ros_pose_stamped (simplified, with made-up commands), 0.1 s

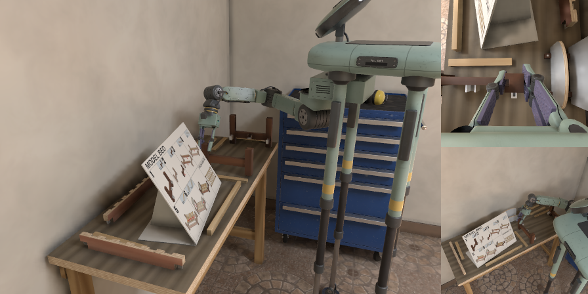R 628 238 118, -11 47 -88, 97 23 0, 29. Base. Camera -215 1373 660, 52 -77 -36, -83 -55 -2
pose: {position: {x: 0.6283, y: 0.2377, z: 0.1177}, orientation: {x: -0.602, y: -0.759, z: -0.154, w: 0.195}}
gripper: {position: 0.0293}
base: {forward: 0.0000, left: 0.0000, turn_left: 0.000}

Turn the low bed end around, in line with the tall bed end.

pose: {position: {x: 0.6295, y: 0.2369, z: 0.1097}, orientation: {x: -0.600, y: -0.762, z: -0.145, w: 0.194}}
gripper: {position: 0.0000}
